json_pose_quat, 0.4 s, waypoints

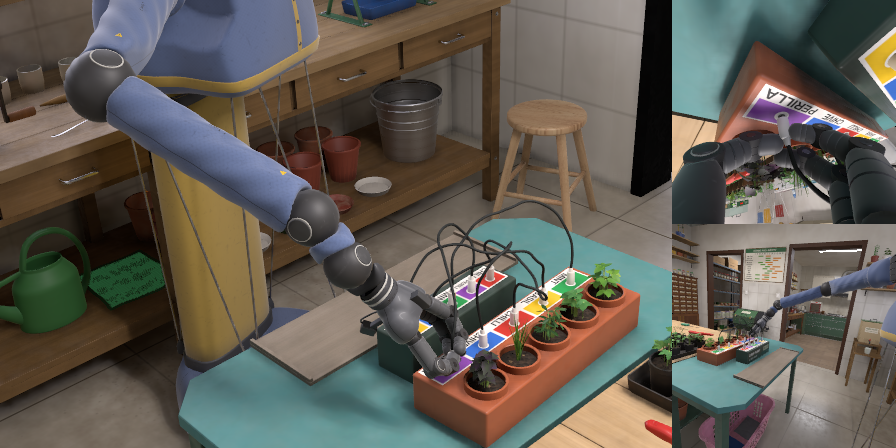R 909 -619 883, 53 39 -75, -34 91 23, 0, tips 0 -12 159, 15 14 161, -15 -1 156. Base. Camera 1500 -1843 1878, -49 73 -47, 85 52 -7
{"arm": {"position": [0.909, -0.619, 0.883], "rotation": [0.311, -0.128, 0.927, 0.165], "gripper": 0.000, "thumb": [0.000, -0.012, 0.159], "index": [0.015, 0.014, 0.161], "middle": [-0.015, -0.001, 0.156]}, "base": [0.000, 0.000, 0.000]}

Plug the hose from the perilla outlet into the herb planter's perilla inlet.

{"arm": {"position": [0.908, -0.618, 0.878], "rotation": [0.310, -0.127, 0.928, 0.165], "thumb": [0.000, 0.009, 0.143], "index": [0.015, -0.010, 0.147], "middle": [-0.015, -0.009, 0.149]}}
